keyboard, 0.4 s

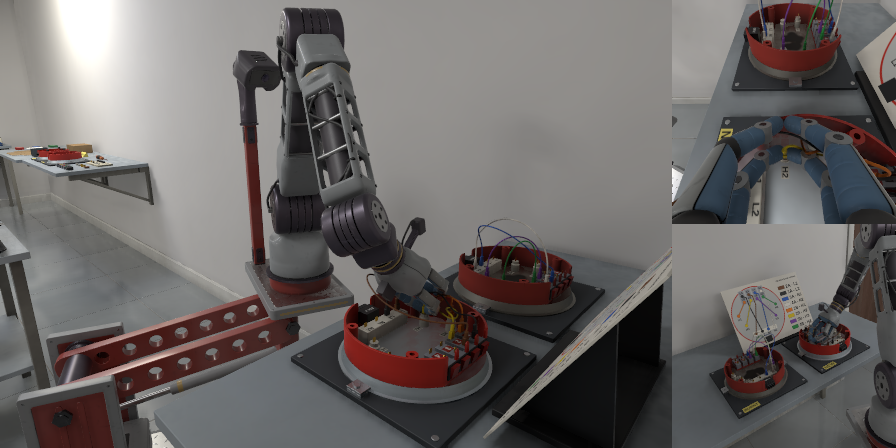R 157 344 724, 53 69 50, 70 -2 -72, 0, tips 18 -8 147, 18 8 147, -18 8 145, -18 -6 145. Base. Camera 414, -1 27 96, 100 2 0

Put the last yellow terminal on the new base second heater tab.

> r10 s1 middle 0 28 36 ring 0 -28 37
